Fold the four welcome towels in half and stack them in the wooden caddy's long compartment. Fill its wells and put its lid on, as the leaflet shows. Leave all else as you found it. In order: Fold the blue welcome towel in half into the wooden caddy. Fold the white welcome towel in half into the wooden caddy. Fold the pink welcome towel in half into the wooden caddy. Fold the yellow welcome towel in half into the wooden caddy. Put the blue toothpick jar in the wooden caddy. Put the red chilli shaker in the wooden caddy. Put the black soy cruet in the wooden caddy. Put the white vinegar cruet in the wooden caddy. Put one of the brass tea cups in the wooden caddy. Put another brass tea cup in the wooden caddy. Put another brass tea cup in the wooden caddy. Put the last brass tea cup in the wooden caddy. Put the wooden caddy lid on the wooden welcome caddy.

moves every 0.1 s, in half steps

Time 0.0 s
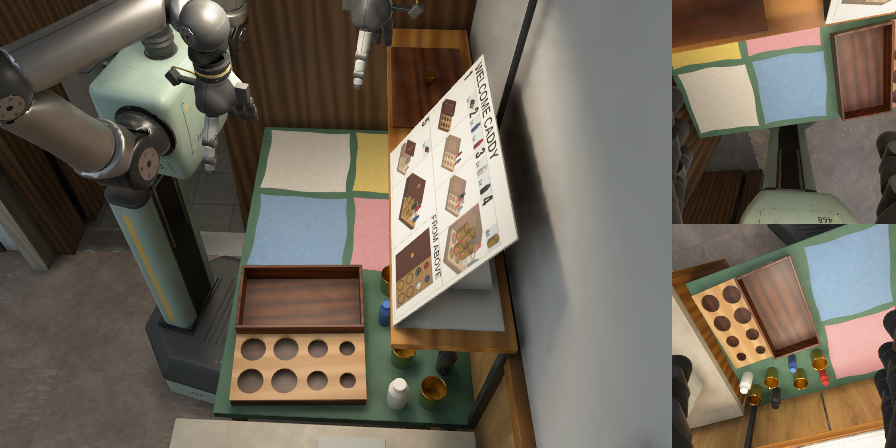C552 R445686441500600499528501596126t500425645i523574647m500574647r477574647e377626405 L511674490500600499472500404126t500576645i523426647m500426647r477426647e449621536

R499498503 L497498503
R499504503 L497504503e501506497
R497518503e502520499 L499520503e504522499
R497534503e502534499 L499536503e504536500
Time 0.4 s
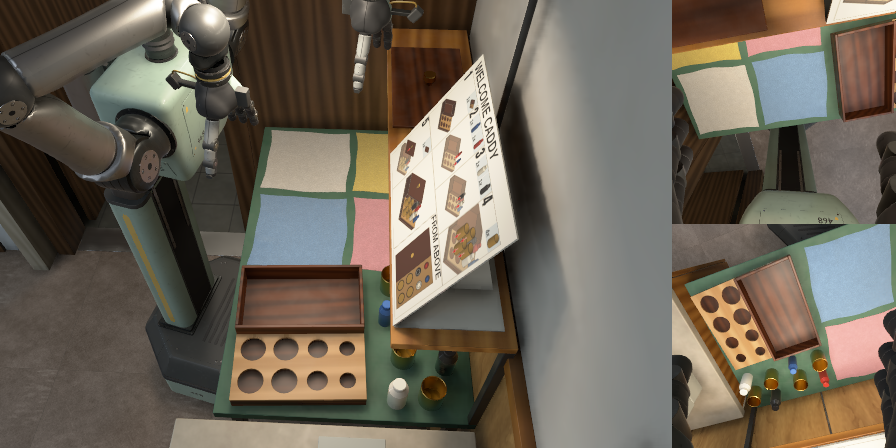C552 R445689441500600499528501596126t500425645i523574647m500574647r477574647e377628405 L511677490500600500472500404126t500576645i523426647m500426647r477426647e449623537

R499542503e502542499 L500542504e503542501
R499538503e501540504 L497538503e499542496
R497524503e500526506 L497524503e495530493
R497508503
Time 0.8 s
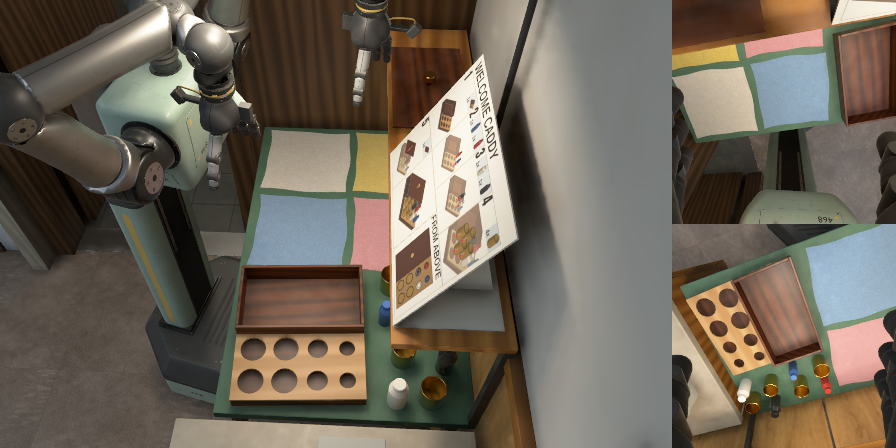C552 R445696441500600499528501596126t500425645i523574647m500574647r477574647e377636405 L511684490500600500472500404126t500576645i523426647m500426647r477426647e449631536

hold
hold
L499500503
hold
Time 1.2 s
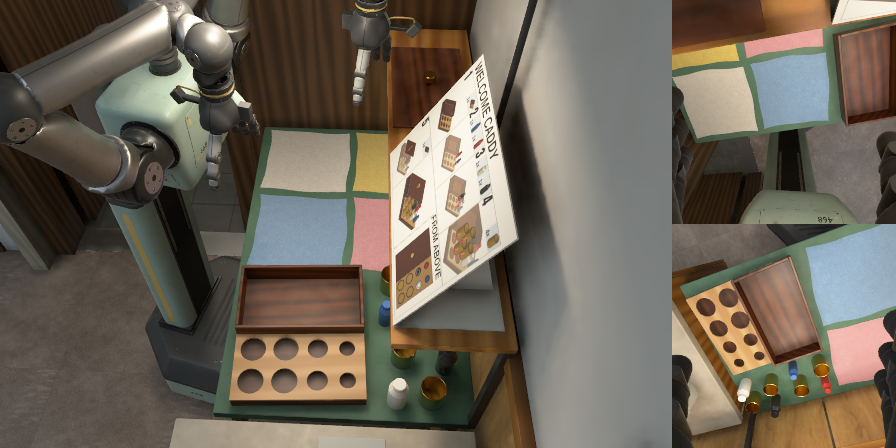C552 R445696441500600499528501596126t500425645i523574647m500574647r477574647e377636405 L511684490500600500472500404126t500576645i523426647m500426647r477426647e449631536

B498499497
B489493484
B476486467
B465480453
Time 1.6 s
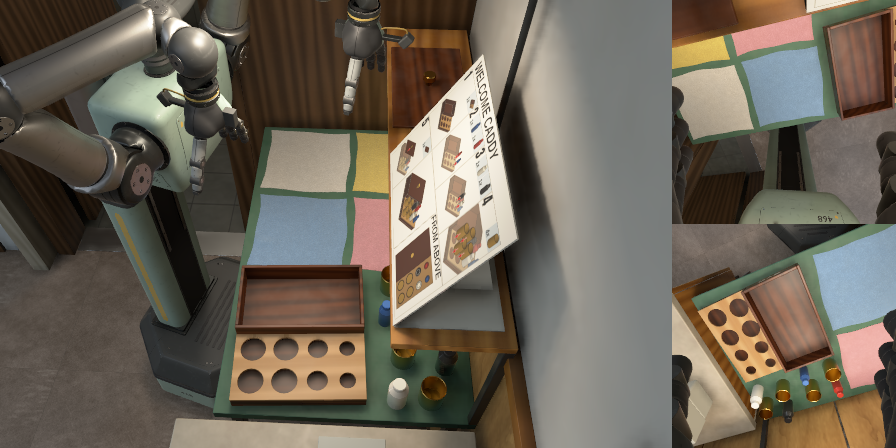C552 R435696437499600499535501594126t500425645i523574647m500574647r477574647e366636405 L504685481499600499465499406126t500576645i523426647m500426647r477426647e445631532

B463479450
B468481457
B481488474
hold
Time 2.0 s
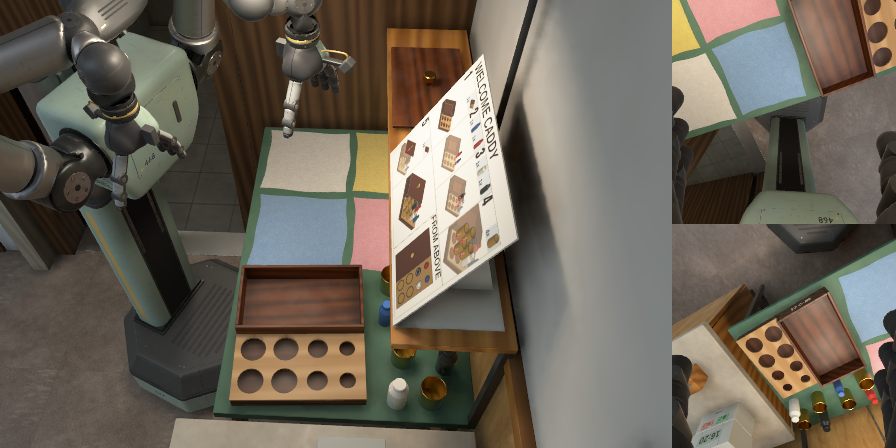C552 R408695428501600500545500589126t500425645i523574647m500574647r477574647e338636405 L481683464502600500455501411126t500576645i523426647m500426647r477426647e432631522

hold
hold
R498500501
hold
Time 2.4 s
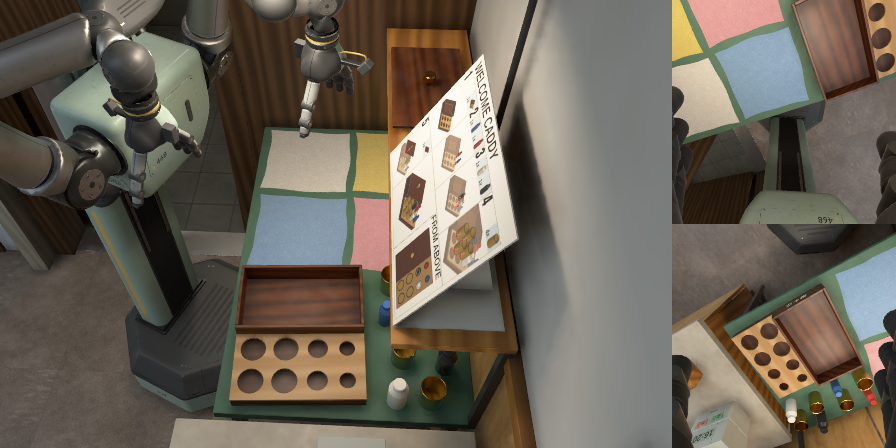C552 R414696429499600499544501590126t500425645i523574647m500574647r477574647e340636406 L488684466500600499456499410126t500576645i523426647m500426647r477426647e433631522

hold
hold
hold
hold
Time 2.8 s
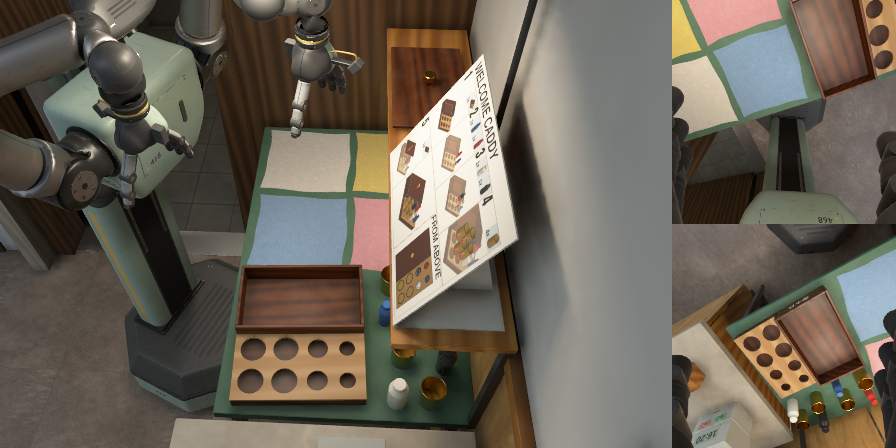C552 R412696429500600499545501590126t500425645i523574647m500574647r477574647e339636405 L486684465500600500456500410126t500576645i523426647m500426647r477426647e433631522

hold
R492490479507508491500t500503500i500497500m500497500r500497500e470518483 L496502508t500497500i500503500m500503500r500503500
R488484456514518480500t500506500i500494500m500494500r500494500e444534470 L493506511t500493500i500507500m500507500r500507500
R488486445518520478500t500509500i500491500m500491500r500491500e439542468 L495512515499498498500t500490500i500510500m500510500r500510500e518496532
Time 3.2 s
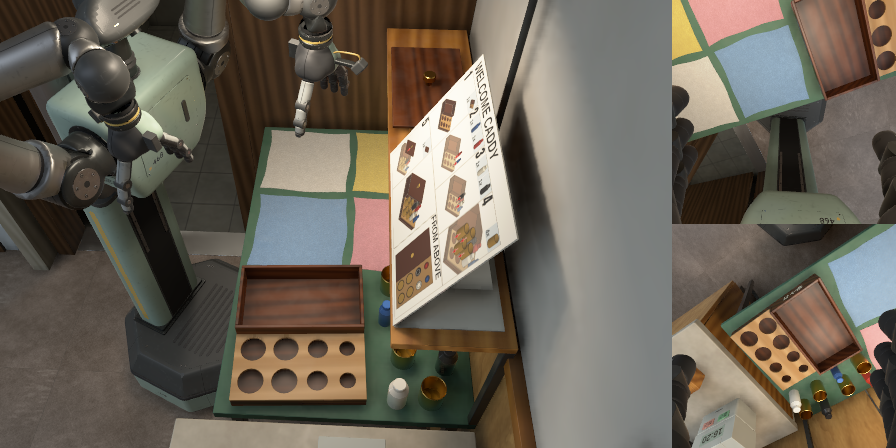C552 R412694423509599506551490585123t500429645i523569647m500569647r477569647e333640402 L486685467500600499456500410123t500571645i523431647m500431647r477431647e434631524

R494490445518520478500t500511500i500490500m500490500r500490500e445544467 L501518519500496500500t500489500i500511500m500511500r500511500e520494542
R499494447516518481500t500510500i500489500m500489500r500489500e451544467 L505526526500496500500t500490500i500511500m500511500r500511500e526496546
R501498451517516483500t500508500i500489500m500489500r500489500e455546470 L507530529500496500500t500492500i500511500m500511500r500511500e532500546
R499502453517516483500t500506499i500489499m500489499r500489499e457550471 L508530531500496500500t500494500i500511500m500511500r500511500
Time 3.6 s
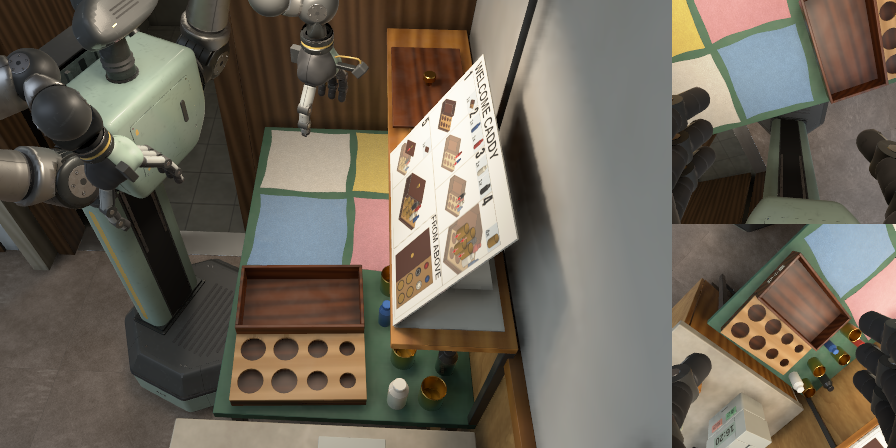C552 R412693411524595518559471575099t500439646i523556647m500556647r477556647e321650395 L487691472500600500459500409098t500560646i523444647m500444647r477444647e439630534

R498506454517514483500t500506499i500489499m500489499r500489499e462552472 L505528530500496500500t500494500i500511500m500511500r500511500
R496510456518514485500t500506500i500489500m500489500r500489500e466550472 L502528527500496500500t500494500i500511500m500511500r500511500
R500514460520512486500t500507499i500489500m500489500r500489500e472552470 L504530526500496500500t500493499i500511500m500511500r500511500
R504518464519510489500t500509499i500494500m500494500r500494500e482556464 L504530526500496500500t500492499i500504500m500504500r500504500
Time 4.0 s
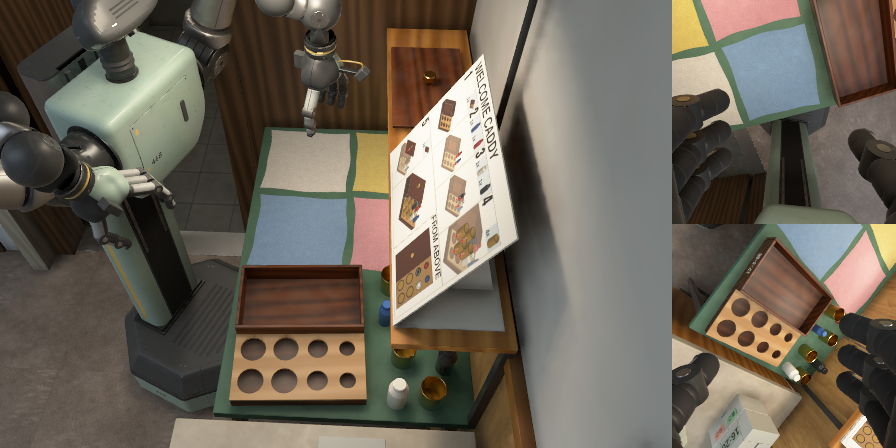C552 R412696401537588530562453563080t500446645i523544647m500544647r477544646e314662388 L488698477500600500462500408079t500554645i523457647m500457647r477457647e446632542

R507522467519510489500t500510500i500495500m500495500r500495500e492564456 L506532528500494500500t500491500i500505500m500505500r500505500
R511524472519508489500t500510500i500497500m500497500r500497500e496566455 L506530528t500490500
R514526475520508490500t500501500e497560463 L504530526500496500500t500498500i500502500m500502500r500502500
R516528481520506490500t500512499i500491499m500491499r500491499e498554471 L503530525498496501500t500487499i500509499m500509499r500509499e533518530
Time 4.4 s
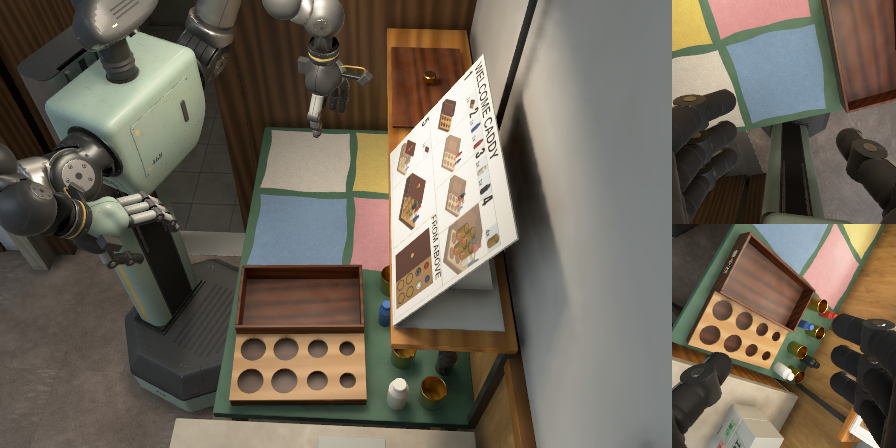C552 R415702395545580540561440551069t500454645i523540646m500540646r477540646e312676379 L489705482500600500465500406069t500546645i523460647m500460647r477460647e451634550

R518530487519504493500t500499500i500499500m500499500r500499500 L503532525498496501500t500500499i500501500m500501500r500501500e534520528
R524530491519502493500t500503500 L505532524500496500500t500497500
R526532495519502493500t500501501 L503530520500496500500t500499500
R529534498519502495500t500502500 L503532520500494500500
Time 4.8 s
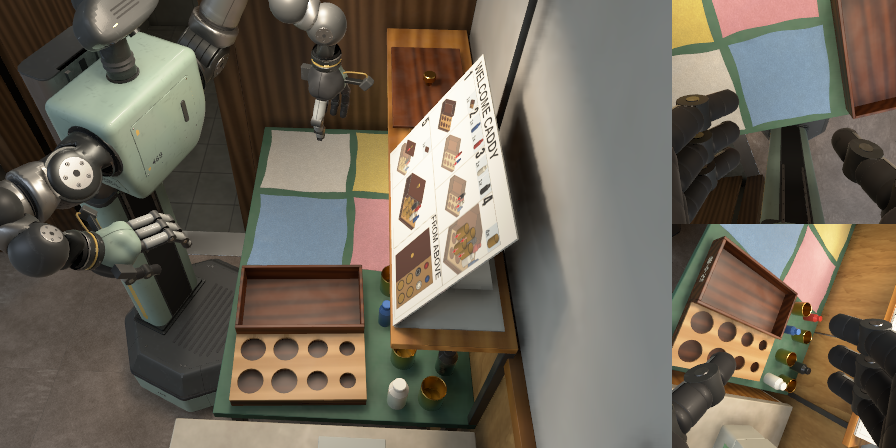C552 R421709393550570551559430540064t500457645i523539646m500539646r477539646e315689371 L490712486500600500468500405064t500543645i523461647m500461647r477461647e457638556

R532532505518500496500t500502500 L501532521
R537532514516496496500e540558466 L501532519500496500500
R539532519516496496500e546560468 L503532518499496498500
R541532523516496498500e554568467 L502532516500496500500
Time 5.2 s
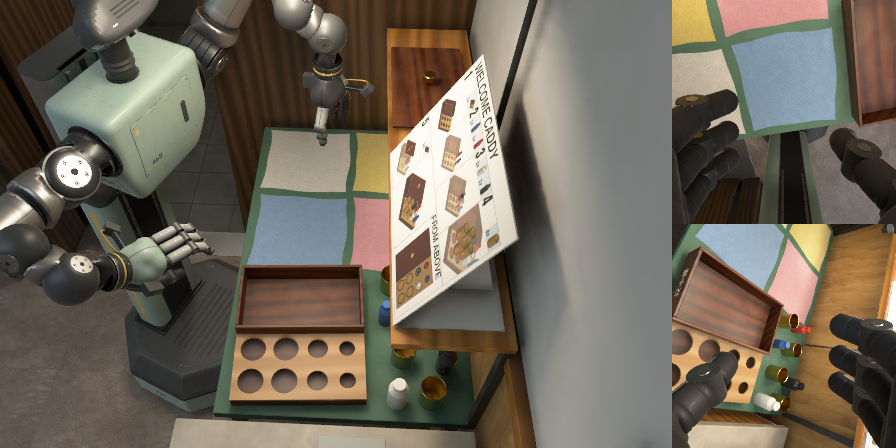C552 R430716396550562560556424532063t500458645i523539646m500539646r477539646e323703364 L491720489500600500471500404063t500541645i523461647m500461647r477461647e461641560

R540528528515494499500e560564471 L501532515500496500500
R543530535513492500500e565560473 L503532514500496500500
R545528541513492500500e562552479 L500532513500496500500
R544526548511490500500e564544482 L500534513500494500500
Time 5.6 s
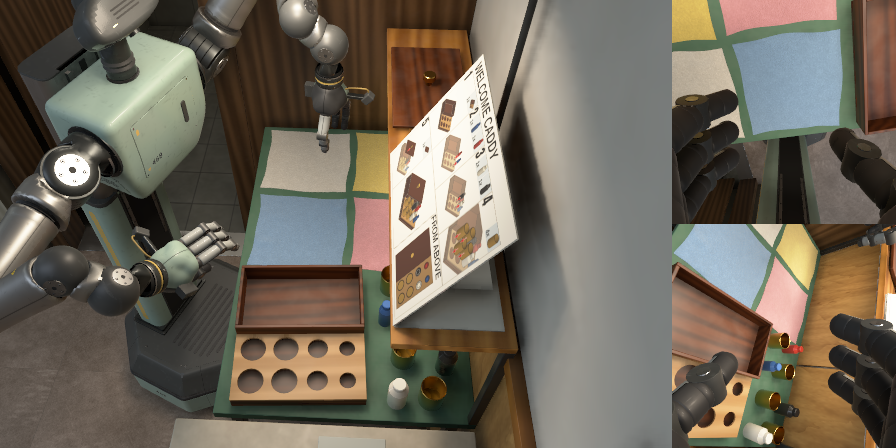C552 R439723403546555570554421527063t500458645i523539646m500539646r477539646e336715359 L492727492500600500474500403063t500541645i523461647m500461647r477461647e465644563

R543524552511490500500e569544485 L500534511
R545522556510488503500e573536490 L499532509500496500500
R543522558508488504500e569522491 L498532507498496501500
R542520565505488502500e573526496 L500534506498496501500
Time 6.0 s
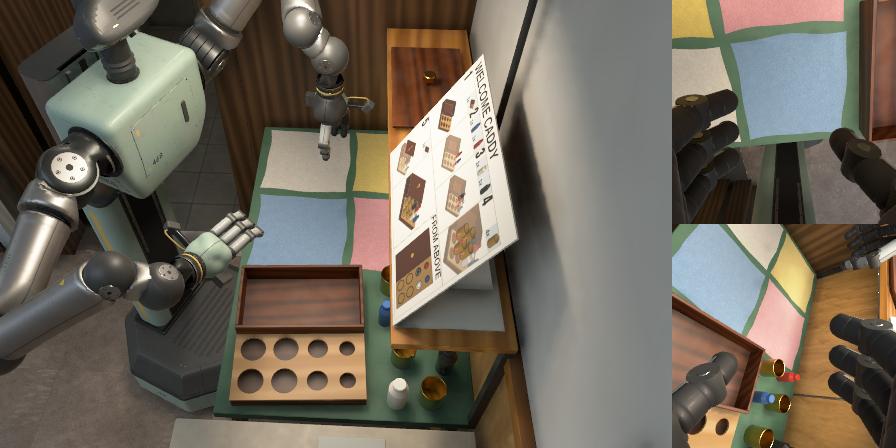C552 R449728416538551577554420527063t500458645i523539646m500539646r477539646e351723356 L492735493500600500477500403063t500541645i523461647m500461647r477461647e468647564

R538518571503486503500e583526499 L500534504500496500500
R535518575501486504500e580518502 L499532503500496500500
R533518575501486502500e574508504 L499532503e525524499
R530518580499484503500e578508509 L497534503499496498500e532532501
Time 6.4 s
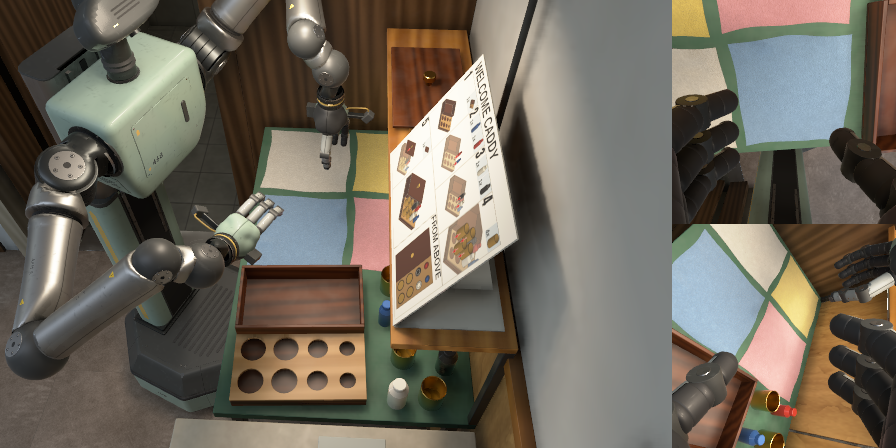C552 R456732432528551581552421532063t500458645i523539646m500539646r477539646e368727357 L492743493500600500480500402063t500541645i523461647m500461647r477461647e472651564

R527518584497484503500 L497534503
R523518583495486504500 L499534503500498500500
R517518585495484504500e581500521 L499534503500498500500
R513520585493484505500e577490522 L498534501500496500500
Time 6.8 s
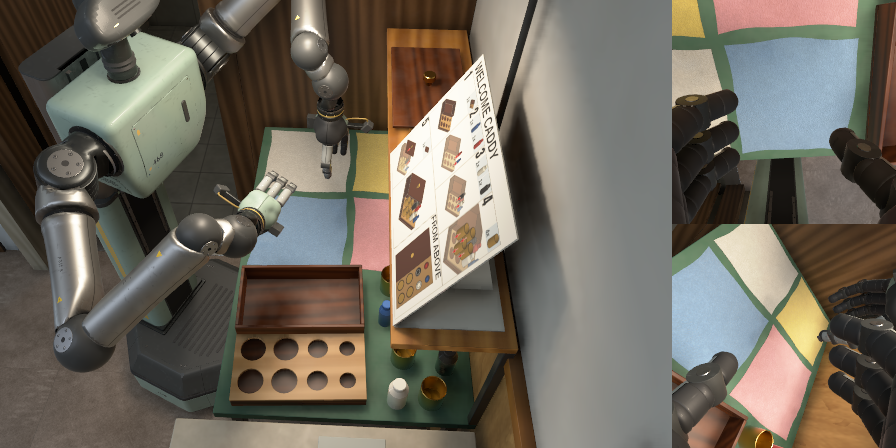C552 R461737450516555582550424541063t500458645i523539646m500539646r477539646e386728361 L492750493500600500482500402063t500541645i523461647m500461647r477461647e477656564

R508522584491484504500e572476522 L496534501498496501500
R504524584488484502500e570478527 L497534503
R500526585488484502500 L499534503500498500500
R496528581486484503500e574484538 L498536501500496500500
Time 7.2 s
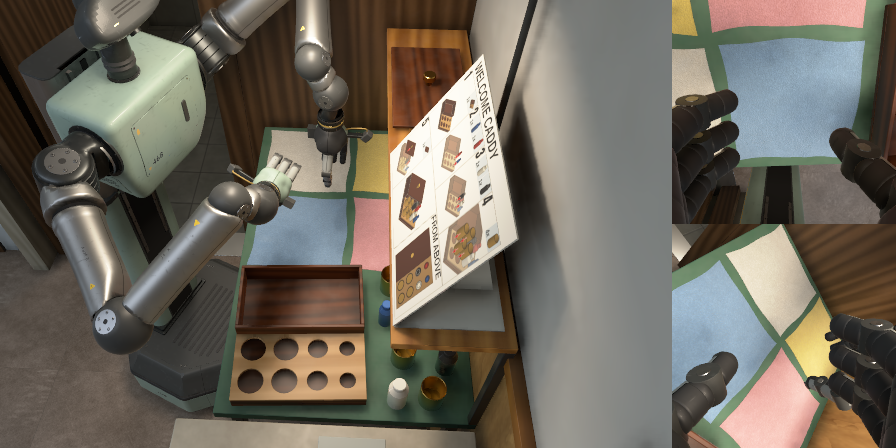C552 R461743468504562578546429553063t500458645i523539646m500539646r477539646e402724367 L492758493500600500484500401063t500541645i523461647m500461647r477461647e480659563

R493530577484484502500e567464537 L497536499
R490532574481486501500 L497536499500498500500
R486536570481486501500 L497534499499498498500
R482540565480484499500e562476551 L497536499499496498500e521528492
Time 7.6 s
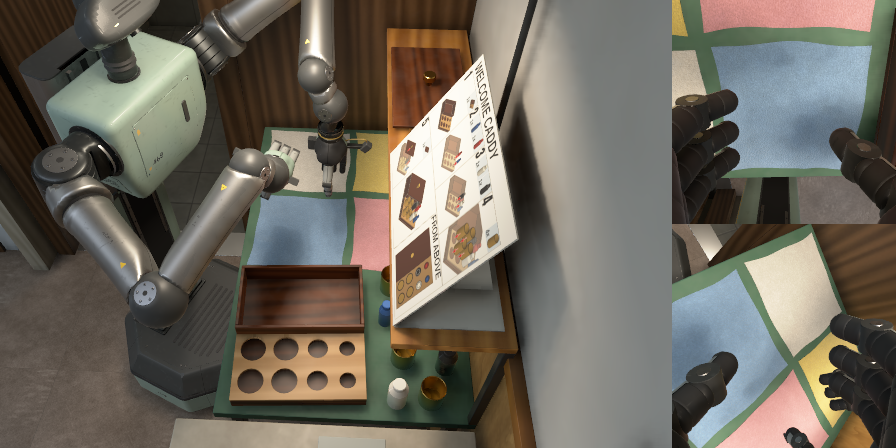C552 R459751484495572569540438568063t500458645i523539646m500539646r477539646e417718377 L492767493500600500486500401063t500541645i523461647m500461647r477461647e483663561

R482542560478486500500e557460549 L497534499500496500500
R480544555476486498500e555460554 L497536497
R479546546475486497500e552470558 L497536497500498500500
R476550539475486497500e543460558 L497536497500496500500
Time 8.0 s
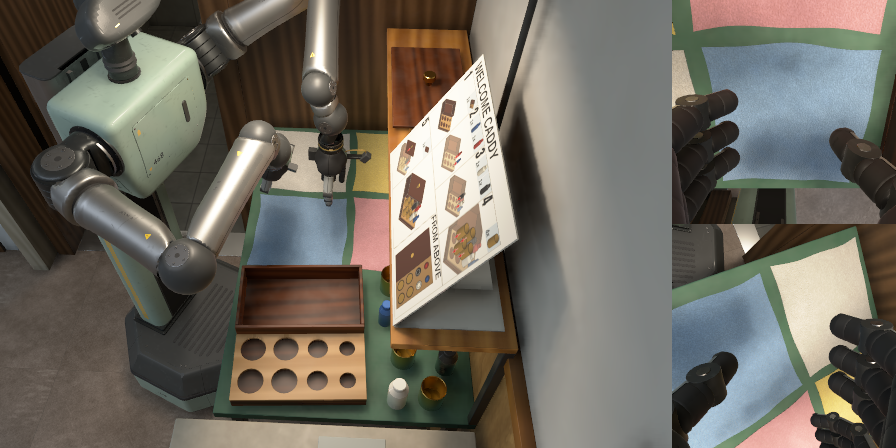C552 R455761495489584554530451582063t500458645i523539646m500539646r477539646e429711389 L492775492500600500488500401063t500541645i523461647m500461647r477461647e487668558

R478552532474488495500e538456556 L499534496e521534494
R479554523474488493500e535468559 L497536497497496499500e523544498
R481556518472488493500e533464565 L497536497e519538495
R482558509469488492500e530456568 L497538497500498500500
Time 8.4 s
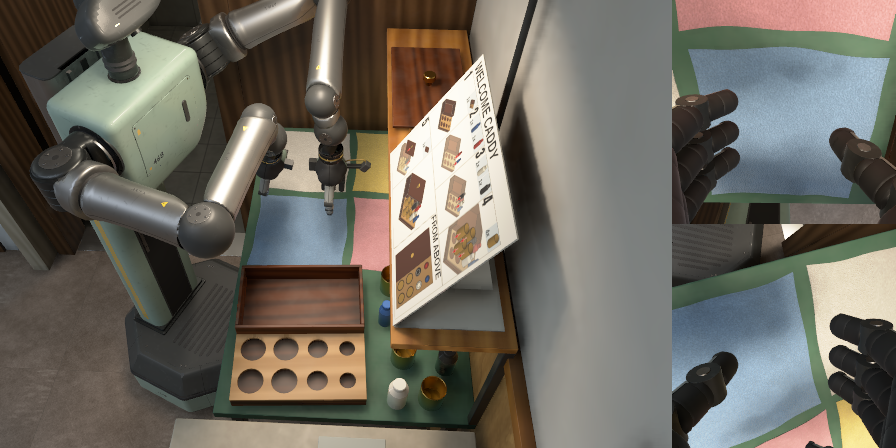C552 R451774499489593534520468593063t500458645i523539646m500539646r477539646e437702402 L492783492500600500491500400063t500541645i523461647m500461647r477461647e491676557

R485556501469490490500e527468567 L496536495500498500500
R486556492470490490500e522470569 L496532495500496500500
R490554485470490490500e516460565 L496528495
R495552476470490488500e513464568 L496520495
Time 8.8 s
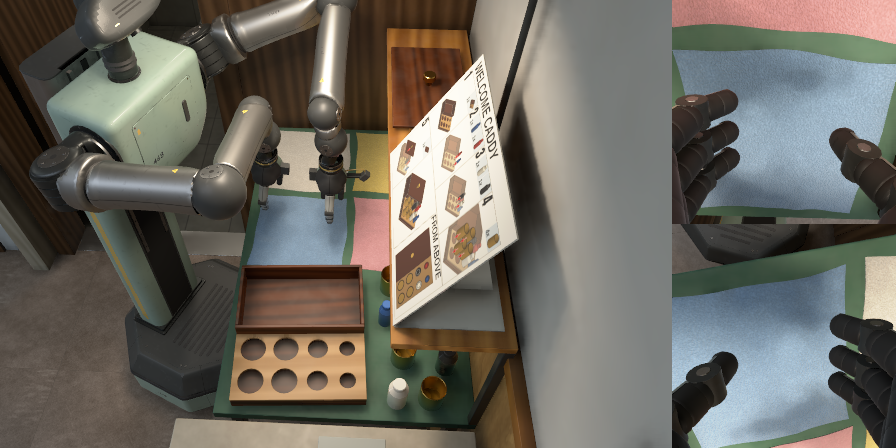C552 R449786496495599511511489599063t500458645i523539646m500539646r477539646e441694417 L492791491499600500493500400063t500541645i523461647m500461647r477461647e493680554

R498548473470490488500e513484563 L497514497
R500528483482494492500
R498508494494498496500
hold
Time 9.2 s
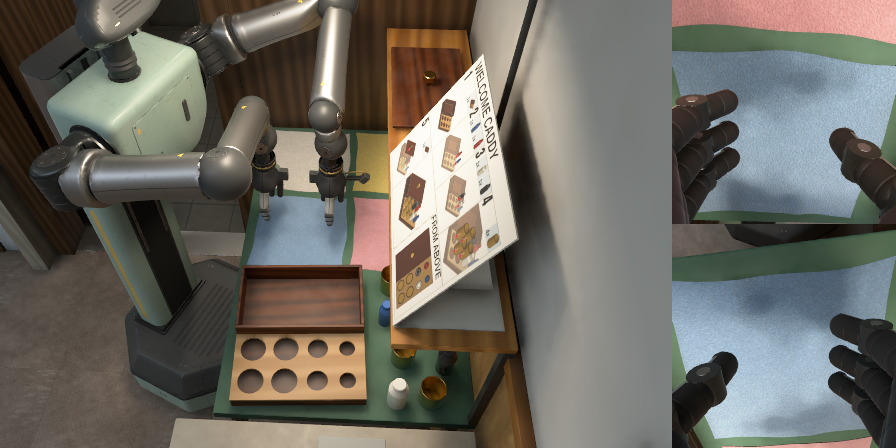C552 R450792493500600500507500600063t500458645i523539646m500539646r477539646e443692426 L492792491499600500493500400063t500541645i523461647m500461647r477461647e494681554

hold
hold
hold
R496498500 L496498500
hold
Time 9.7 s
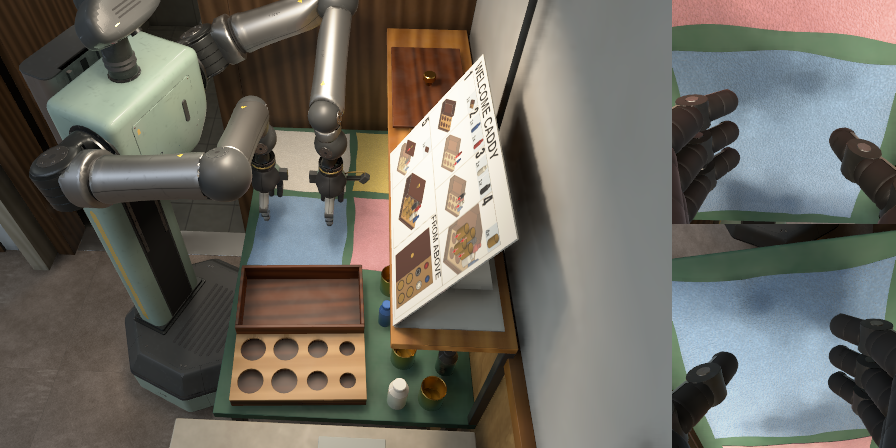C552 R450792493500600500507500600063t500458645i523539646m500539646r477539646e443692426 L492792491499600500493500400063t500541645i523461647m500461647r477461647e494681554

R496498500 L496496500
R496498500
hold
hold
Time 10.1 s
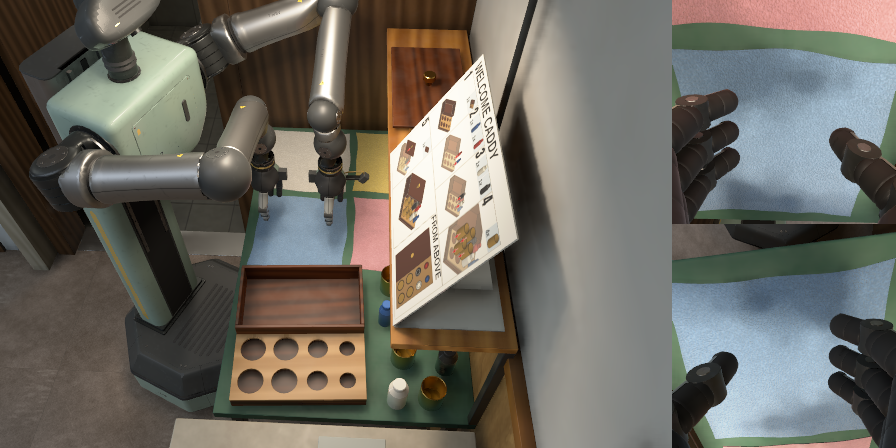C552 R449792493500600500507500600063t500458645i523539646m500539646r477539646e443692426 L491792491500600500493500400063t500541645i523461647m500461647r477461647e494681554

R497504499 L497506499
R497512499 L497512497
R497520499 L497520497
R497528499 L497526499
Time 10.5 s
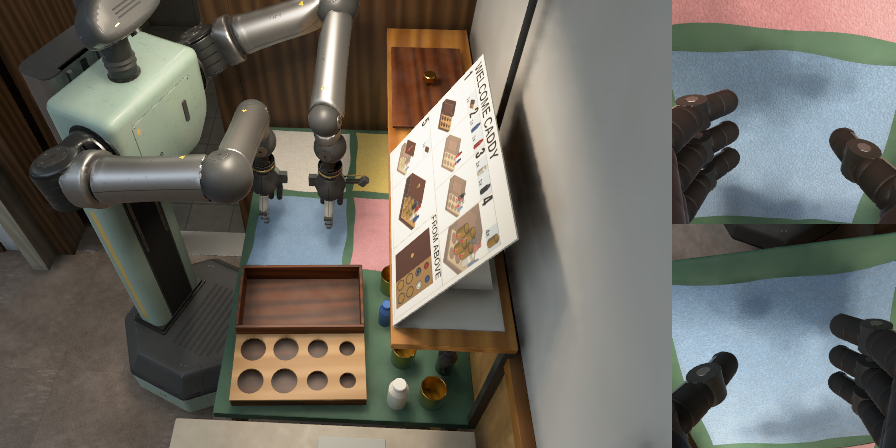C552 R449795493500600500506500600063t500458645i523539646m500539646r477539646e443694426 L491795490499600500493500400063t500541645i523461647m500461647r477461647e494683553

R497534497 L496534500
R495538498 L496538500499498498500
R495540498 L495540498e511538489
R497540499 L497538497e512550493
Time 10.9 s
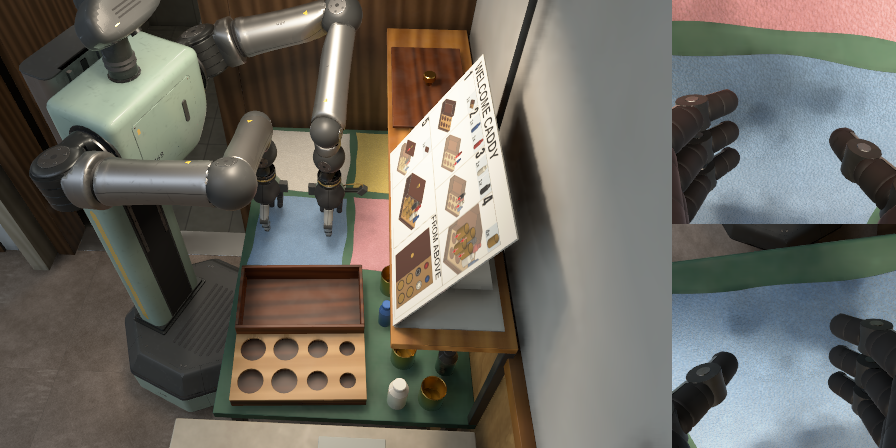C552 R449804493500600500507500600063t500458645i523539646m500539646r477539646e445699427 L491804490500600500493500400063t500541645i523461647m500461647r477461647e496689551

R497536499 L497536499
R497530499 L497530499500500500500
R495522498 L496522500
R495514498 L496514500
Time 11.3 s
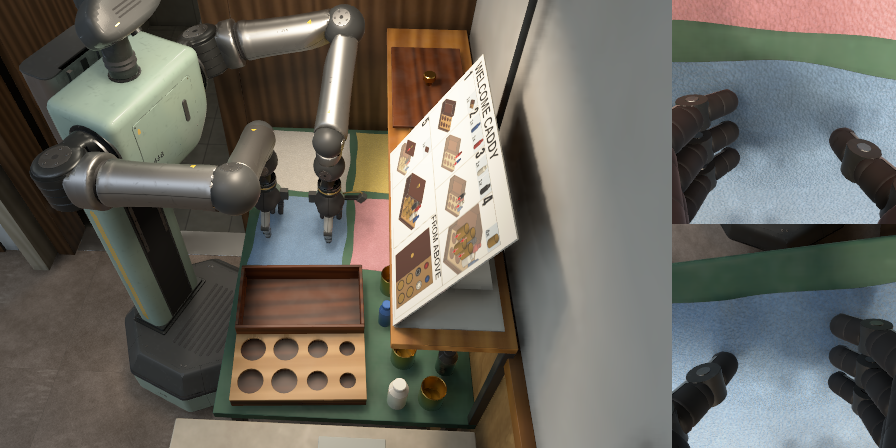C552 R449810493500600500506500600063t500458645i523539646m500539646r477539646e445704428 L491810490500600500493500400063t500541645i523461647m500461647r477461647e498695550

R497506499 L497504499
R497502499500502500500 L497500499
hold
R497498499
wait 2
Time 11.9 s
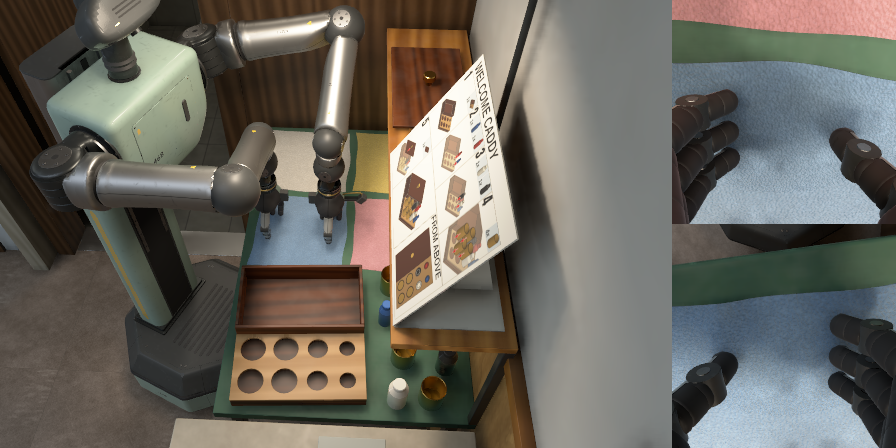C552 R448810493500600500507500600063t500458645i523539646m500539646r477539646e445704428 L491811490500600500493500400063t500541645i523461647m500461647r477461647e498696549

hold
hold
R499498498
hold
R497498499
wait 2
R497502499 L497500499
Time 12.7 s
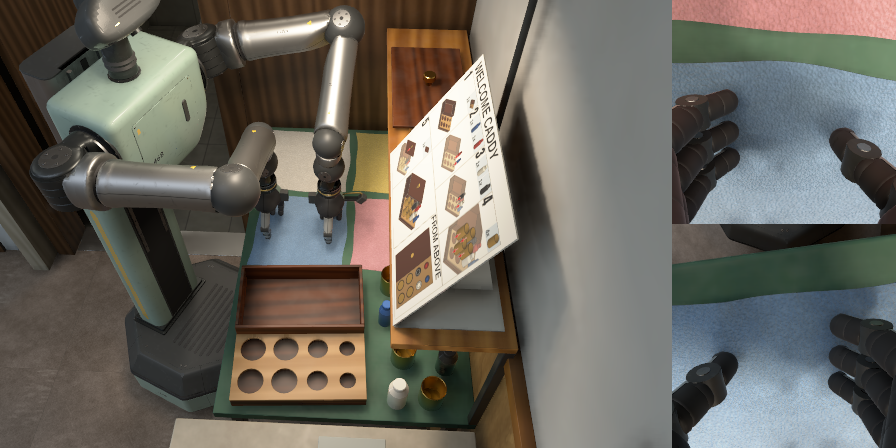C552 R449810492500600500507500600063t500458645i523539646m500539646r477539646e445704428 L491811490500600500493500400063t500541645i523461647m500461647r477461647e498696549

R497504499 L497502499
L497504499
R498502501 L498504501
R498504501 L498504501
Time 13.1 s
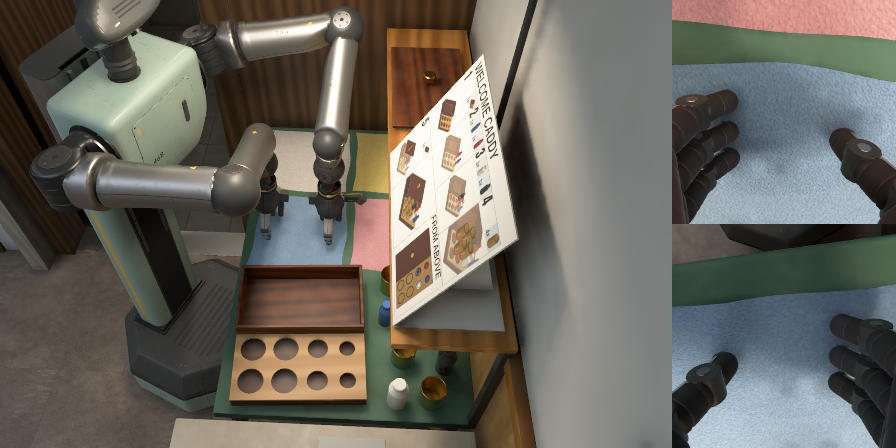C552 R449811492500600500507500600063t500458645i523539646m500539646r477539646e446705428 L491812490500600500493500400063t500541645i523461647m500461647r477461647e498697549

L497502499
R497502499 L497502499
R497504499 L497502499
R497504499 L497502499
